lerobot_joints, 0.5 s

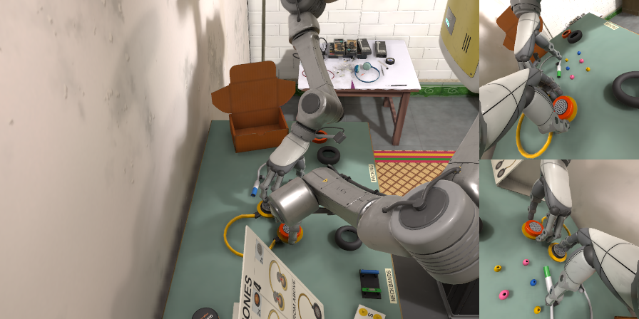R joints 63 27 -110 105 5 -53 94, 488 71 40, 4 2 -100, 76 64 4, 104, tips 9 -10 133, 25 112 135, 7 113 136, -11 44 71. L joints 48 61 -87 112 74 -27 -25, 483 191 30, -1 1 -100, -14 99 1, 58, tips 13 -14 134, 26 -88 136, 7 -88 135, -11 -44 71. Torso joints 848. Camera 528 898 887, 7 -74 -67, -100 -3 -6
{"right_j1.pos": 62.8, "right_j2.pos": 26.5, "right_j3.pos": -109.7, "right_j4.pos": 104.8, "right_j5.pos": 4.6, "right_j6.pos": -52.5, "right_j7.pos": 93.7, "right_grip.pos": 100, "right_thumb_x.pos": 8.7, "right_thumb_y.pos": -10.4, "right_thumb_z.pos": 132.9, "right_index_x.pos": 25.4, "right_index_y.pos": 112.3, "right_index_z.pos": 134.9, "right_middle_x.pos": 6.9, "right_middle_y.pos": 112.6, "right_middle_z.pos": 135.6, "right_ring_x.pos": -10.9, "right_ring_y.pos": 43.5, "right_ring_z.pos": 71.4, "left_j1.pos": 47.5, "left_j2.pos": 60.5, "left_j3.pos": -86.9, "left_j4.pos": 112.0, "left_j5.pos": 74.2, "left_j6.pos": -26.9, "left_j7.pos": -24.7, "left_grip.pos": 56, "left_thumb_x.pos": 12.5, "left_thumb_y.pos": -13.6, "left_thumb_z.pos": 133.7, "left_index_x.pos": 25.6, "left_index_y.pos": -87.7, "left_index_z.pos": 135.5, "left_middle_x.pos": 6.5, "left_middle_y.pos": -87.9, "left_middle_z.pos": 135.3, "left_ring_x.pos": -10.7, "left_ring_y.pos": -43.5, "left_ring_z.pos": 71.4, "t1.pos": 848.0}

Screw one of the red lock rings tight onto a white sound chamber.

{"right_j1.pos": 63.5, "right_j2.pos": 25.9, "right_j3.pos": -110.3, "right_j4.pos": 103.9, "right_j5.pos": 7.9, "right_j6.pos": -51.5, "right_j7.pos": 92.8, "right_grip.pos": 100, "right_thumb_x.pos": 8.7, "right_thumb_y.pos": -10.6, "right_thumb_z.pos": 133.3, "right_index_x.pos": 25.5, "right_index_y.pos": 113.0, "right_index_z.pos": 134.4, "right_middle_x.pos": 6.7, "right_middle_y.pos": 108.7, "right_middle_z.pos": 136.6, "right_ring_x.pos": -10.9, "right_ring_y.pos": 43.5, "right_ring_z.pos": 71.5, "left_j1.pos": 14.7, "left_j2.pos": 50.8, "left_j3.pos": -57.0, "left_j4.pos": 117.7, "left_j5.pos": 18.2, "left_j6.pos": -48.1, "left_j7.pos": 35.3, "left_grip.pos": 53, "left_thumb_x.pos": 12.5, "left_thumb_y.pos": -16.6, "left_thumb_z.pos": 133.7, "left_index_x.pos": 25.6, "left_index_y.pos": -85.7, "left_index_z.pos": 135.5, "left_middle_x.pos": 6.5, "left_middle_y.pos": -85.9, "left_middle_z.pos": 135.3, "left_ring_x.pos": -10.7, "left_ring_y.pos": -43.5, "left_ring_z.pos": 71.5, "t1.pos": 847.2}
